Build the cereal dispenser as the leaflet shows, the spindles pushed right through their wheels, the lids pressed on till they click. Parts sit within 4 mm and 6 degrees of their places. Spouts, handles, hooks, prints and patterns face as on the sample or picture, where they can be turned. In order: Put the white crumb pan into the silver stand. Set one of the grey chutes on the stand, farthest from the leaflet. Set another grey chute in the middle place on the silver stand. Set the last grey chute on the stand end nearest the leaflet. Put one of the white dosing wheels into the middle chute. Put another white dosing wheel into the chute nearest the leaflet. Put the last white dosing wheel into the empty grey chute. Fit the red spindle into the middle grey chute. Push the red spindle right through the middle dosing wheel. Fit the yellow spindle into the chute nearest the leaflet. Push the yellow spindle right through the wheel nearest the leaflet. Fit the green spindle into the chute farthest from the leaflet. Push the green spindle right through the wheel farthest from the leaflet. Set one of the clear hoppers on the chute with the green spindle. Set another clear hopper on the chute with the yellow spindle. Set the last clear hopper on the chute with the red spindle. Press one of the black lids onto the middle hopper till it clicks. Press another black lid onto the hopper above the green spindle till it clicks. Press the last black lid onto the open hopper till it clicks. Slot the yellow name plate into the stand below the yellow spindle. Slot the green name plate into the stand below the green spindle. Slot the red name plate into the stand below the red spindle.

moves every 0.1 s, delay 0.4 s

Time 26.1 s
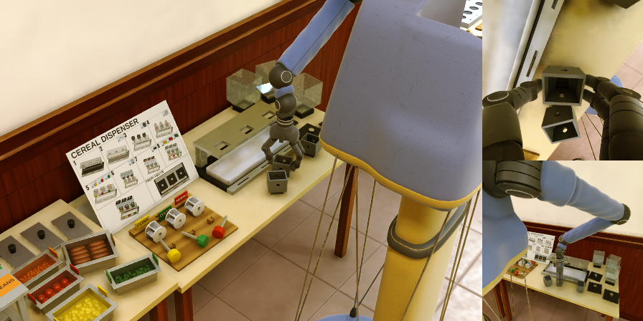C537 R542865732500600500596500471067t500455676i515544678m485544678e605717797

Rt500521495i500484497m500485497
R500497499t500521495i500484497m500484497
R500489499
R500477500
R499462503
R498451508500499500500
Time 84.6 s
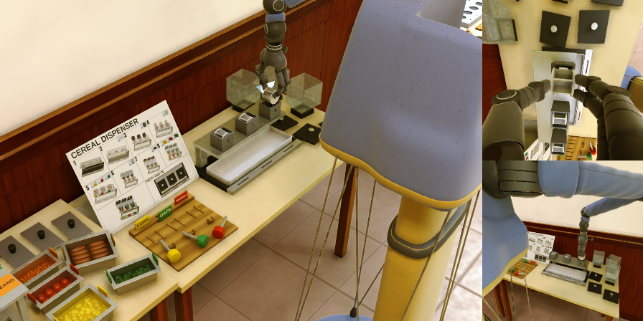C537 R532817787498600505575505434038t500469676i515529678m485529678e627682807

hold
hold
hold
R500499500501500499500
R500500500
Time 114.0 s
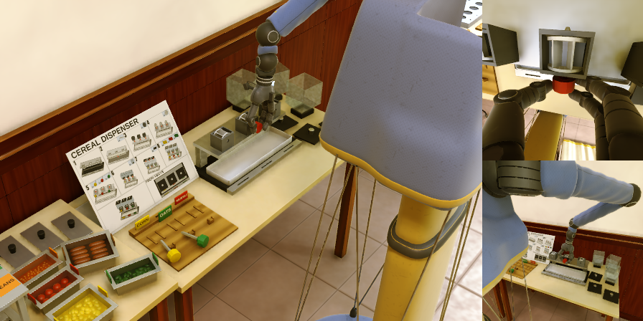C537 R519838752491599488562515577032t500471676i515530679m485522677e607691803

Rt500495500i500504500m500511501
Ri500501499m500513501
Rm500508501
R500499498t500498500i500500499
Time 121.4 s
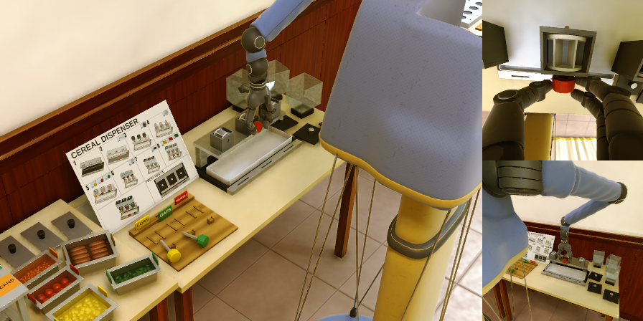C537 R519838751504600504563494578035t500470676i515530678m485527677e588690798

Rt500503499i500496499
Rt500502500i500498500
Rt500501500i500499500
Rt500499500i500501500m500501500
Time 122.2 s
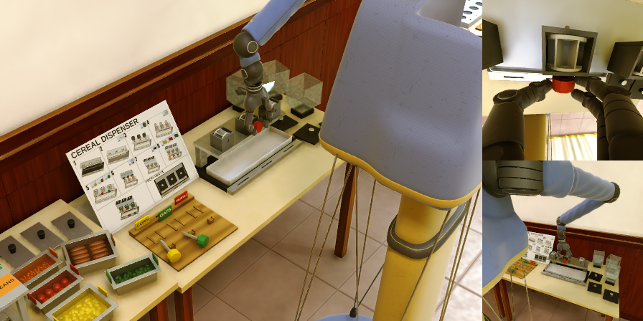C537 R519838751511599511561484577036t500470677i515530678m485528677e580690794

Rm500503501
hold
hold
R500498498m500501500
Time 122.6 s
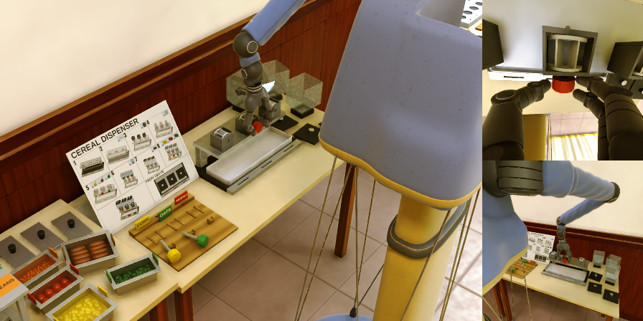C537 R519838751511599511561484577043t500467677i515533679m485531677e580690794

R501497498
R502494497e501496501
R502487497499501501500e505491503
R501479499498501503500
R501472503495501505500
R500472510493502506500
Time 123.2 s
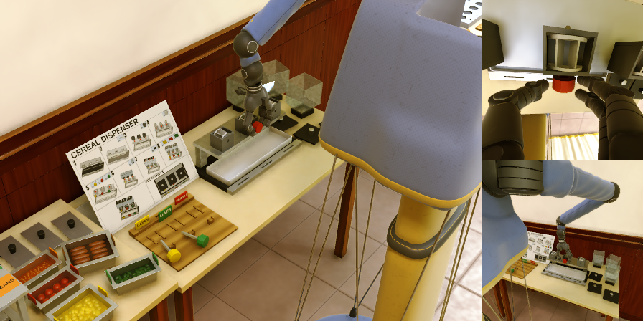C537 R519837751511599511561484577050t500463677i515535679m485535678e580689794

R495479523492502507500
R490490532492502507500
R488498534494502505500
R489504528496501503500
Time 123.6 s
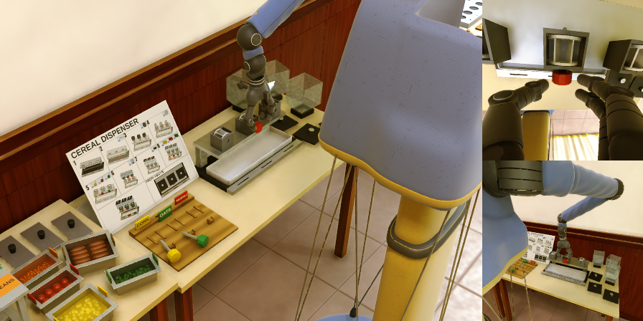C537 R520830751507599508563490577050t500463677i515535679m485536678e586684797

R491509516
R496511506500500501500
R500509500
R502506500
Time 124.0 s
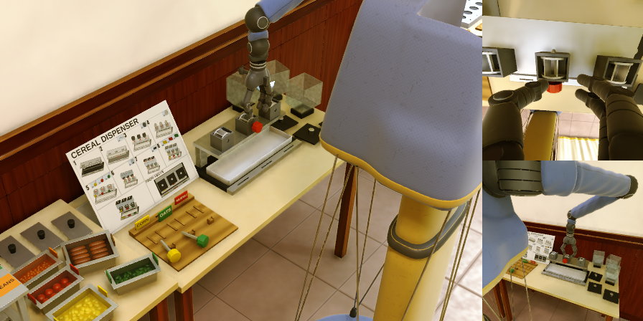C537 R516825763498600497565503576050t500463677i515535679m485536678e601682802

R502502501
R502500501
hold
R500498499
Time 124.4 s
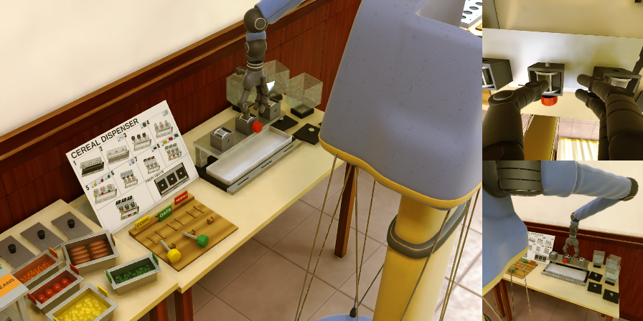C537 R514829767497600495565505576050t500463677i515535679m485536678e602684802

R499494497
R499490495
R500485493e501490501
R501484493
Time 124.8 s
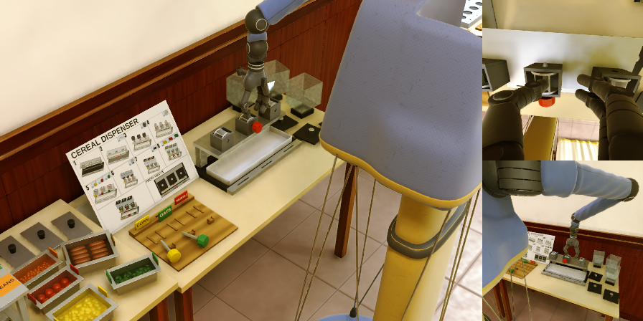C537 R515830768497600496565505576050t500463677i515535679m485536678e603685803

R501488495
R501496497
hold
hold
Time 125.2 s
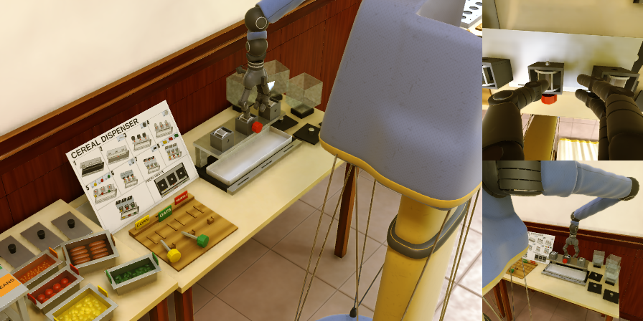C537 R514827767497600496565505576050t500463677i515535679m485536678e603683803

R498489495t500497500i500504500m500503500
R496480488500501500500
R489480474500502501500m500503500
R483488460499503501500
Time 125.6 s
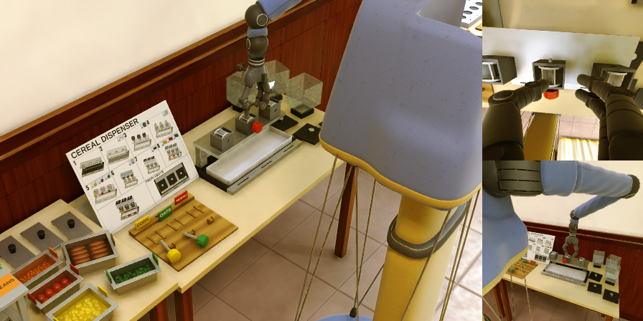C537 R515825766497600496565505576050t500463677i515535679m485536678e603681803

R479497452499504500500
R477503448499504500500e464511488
R477508448499504501500e463512487
R478510449499505501500
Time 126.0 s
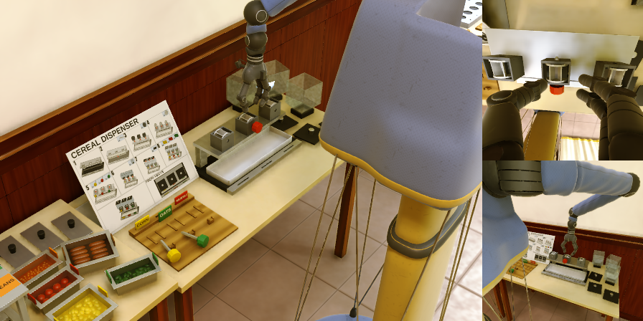C537 R512819761496600496566506575056t500460677i515539679m485538678e601679803

R480512450499505501500
R479512449499505502500
R478512450499504502500
R478512449499504502500
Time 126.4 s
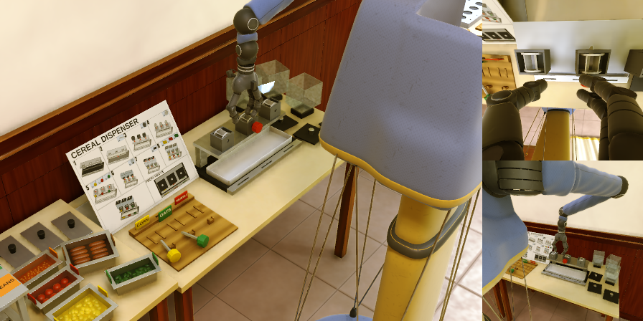C537 R503820741495600495570507571056t500460677i515539679m485539678e586682798

R478513450499505502500e466519478
R478513449499505502500
R478513450499504501500
R479512451499503501500
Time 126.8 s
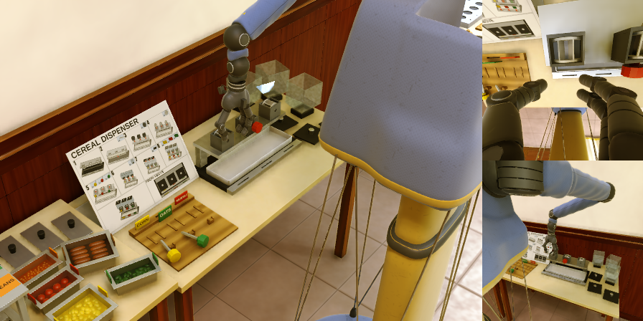C537 R494826720493600494575510565057t500460677i515539679m485539678e571691790

R478513449499503502500
R479513450500503502500
R479513449
R478512450
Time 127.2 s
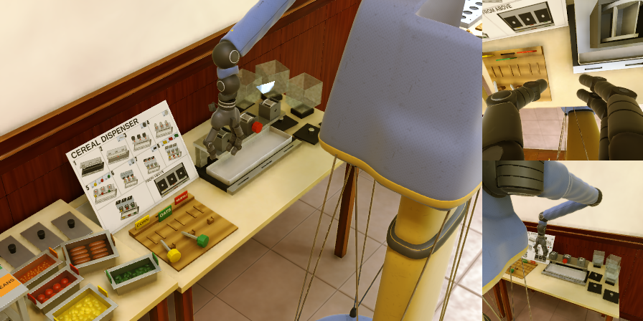C537 R485832699491599493579512560057t500460677i515539679m485539678e556699779

R478513449e468515462
R478513449
R478512451
R478513450
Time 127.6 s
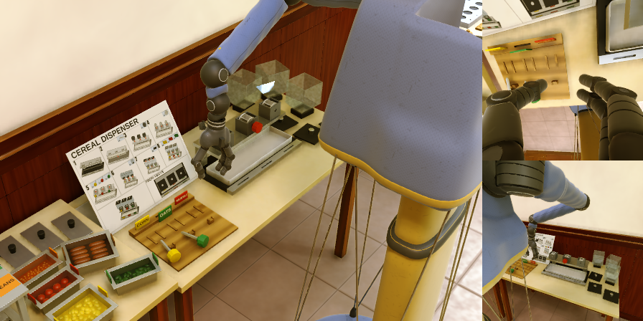C537 R476838679489599492581513557057t500460677i515539679m485539678e542708766

R478513450
R478513450
R478513450
R478513450
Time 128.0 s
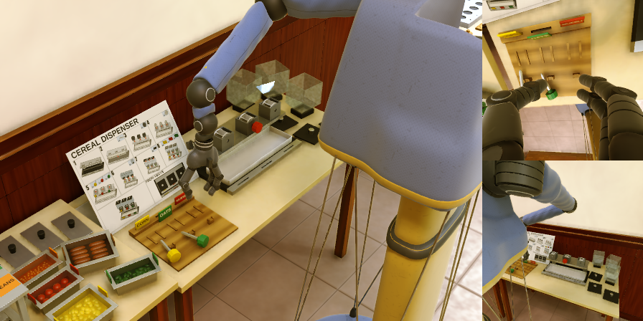C537 R467843658489599492581513557057t500460677i515539679m485539678e529714748

R479515450
R480516454
R485519463
R490519476
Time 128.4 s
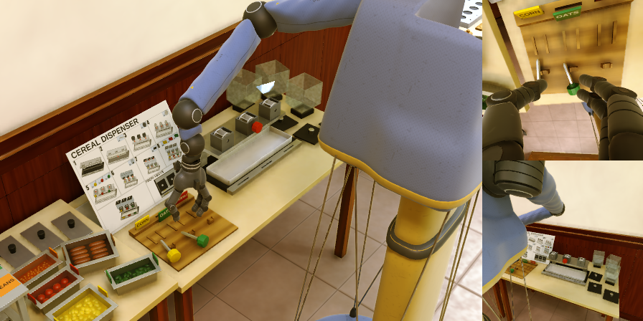C537 R457849637489599492581513557057t500460677i515539679m485539678e519721728

R496512489
R499503497
hold
hold
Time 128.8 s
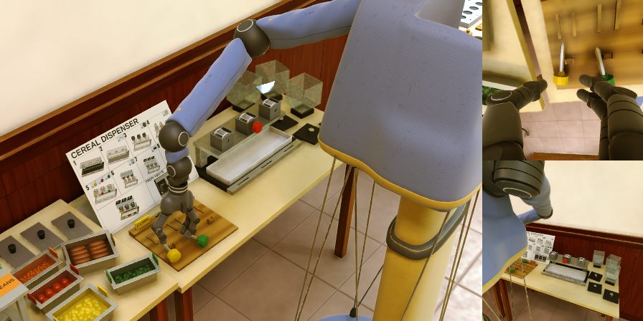C537 R449857618490599492581513557057t500460677i515539679m485539678e512727708

hold
R501499500
R502499500
hold
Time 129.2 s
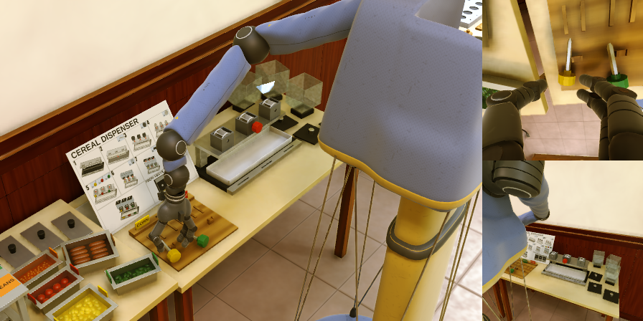C537 R448860615489599492581513557057t500460677i515539679m485539678e512730704

R501499500
hold
R501499500
hold
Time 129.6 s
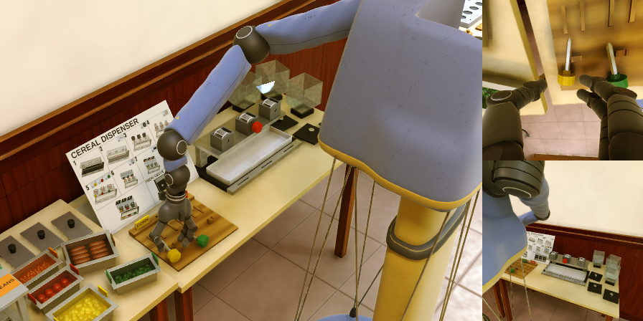C537 R448860616489599492581513557057t500460677i515539679m485539678e512730705

Re503506501
Re507513503
R501499499e510518503
R500499500t500503500i500497500m500497500e510519501
R500508499503500496500t500505500i500494500m500495500e505520483
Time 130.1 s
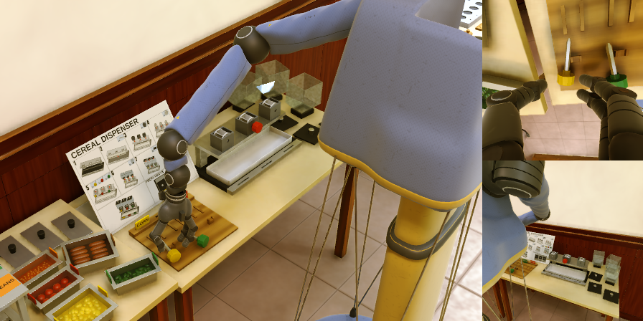C537 R448860616489599492581514557057t500460677i515539679m485539678e512730705

R499519498506500491500t500505500m500495500e497516460
R499523496506500491500t500505500i500494500m500495500e497516456
R499515497t500505500i500494500m500495500e499511472
R501506499t500505500i500494500m500495500e501506490
